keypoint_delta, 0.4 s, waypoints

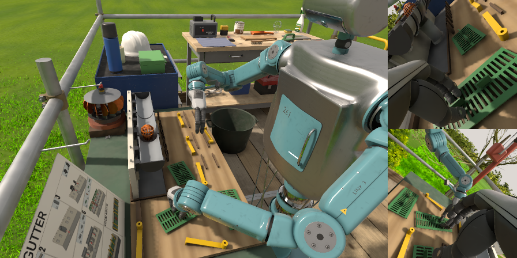R 38 482 717, 0 97 -25, -2 -25 -97, 58, tips 15 10 125, 24 83 125, 7 83 125. L -27 667 476, 0 100 1, 55 1 -83, 18, tips 15 -30 124, 24 -64 125, 6 -63 125. Base. Camera 1456, 2 57 82, 100 -4 0

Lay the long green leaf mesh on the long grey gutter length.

R500500500500501505500499496t500500500i500500500m500500500 L500501499493500510505500491t500495500i500507500m500506500 B500500500
